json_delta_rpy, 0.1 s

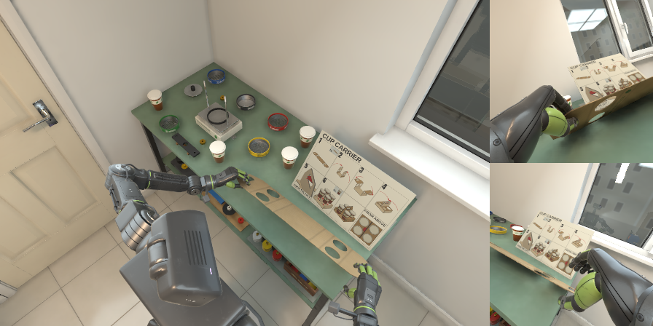R 441 -267 182, 32 44 -84, 89 15 43, 61, tips 15 9 124, 21 85 126, 4 85 125, -12 86 122, -27 88 109. L 492 271 92, 55 -54 -63, -71 9 -70, 0, tips 15 -40 124, 17 -51 125, 4 -52 125, -13 -46 122, -27 -48 109. Base. Camera -12 -273 1266, 40 43 -81, 71 -70 -3

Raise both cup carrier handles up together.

{"right": {"position": {"x": 1.2, "y": -4.5, "z": -3.7}, "rotation": {"roll": 1.2, "pitch": -2.0, "yaw": 0.4}}}
